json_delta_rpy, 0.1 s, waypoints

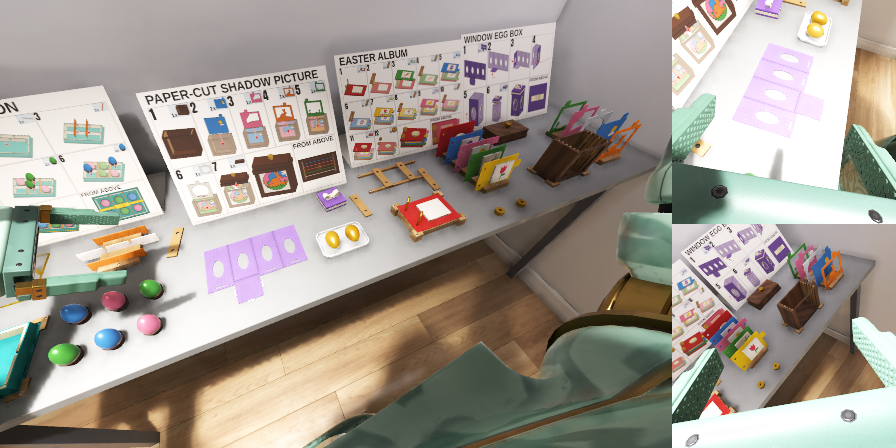R 131 -634 430, 62 -62 -48, -73 -67 -8, 110. L 516 155 184, 8 -82 -57, -100 -7 -5, 110. Base. Head -28 50. Camera 167 -36 493, 57 -30 -76, -47 -88 0

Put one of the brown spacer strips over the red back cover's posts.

{"right": {"position": {"x": -0.3, "y": -0.2, "z": -0.2}}, "left": {"position": {"x": -0.3, "y": -0.5, "z": 0.9}, "rotation": {"roll": -0.1, "pitch": 0.3, "yaw": 0.0}}, "base": {"forward": 36.2, "left": -20.5, "turn_left": -3.3}}
